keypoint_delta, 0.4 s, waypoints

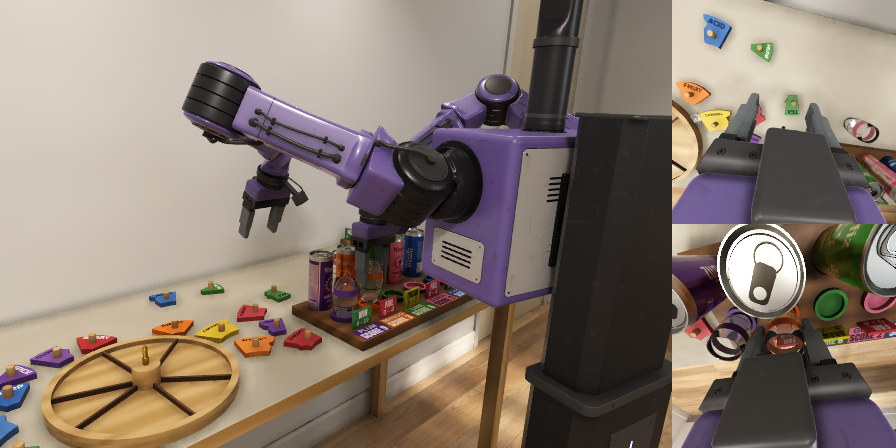R 91 370 1006, 0 100 0, 72 0 69, 51. L -169 290 1075, -26 93 27, 72 0 70, 68. Base. Camera 466, 1 25 97, 100 -4 0

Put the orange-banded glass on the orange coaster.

R501515498503500507493499500 L500501499499499501499500501 B500500500
